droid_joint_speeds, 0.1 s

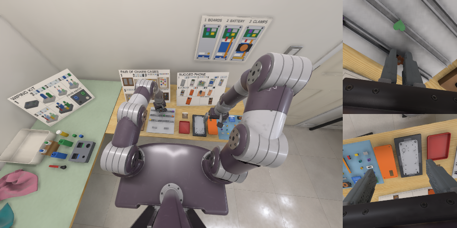R joints 11 11 33 119 0 18 -11, 336 -242 1050, 0 0 -100, 0 100 0, 94. L joints -7 76 12 65 0 26 33, 523 130 831, 0 0 -100, -44 90 0, 15. Torso joints 851. Base. Camera 9 3 1709, 48 3 -88, 6 -100 0

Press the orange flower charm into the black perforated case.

[0.00, 0.00, 0.00, 0.00, 0.00, 0.00, 0.00, 0.00, 0.01, -0.18, 0.04, 0.16, -0.01, -0.01, -0.05, 1.00, 0.000, 0.000, 0.000, 0.00]
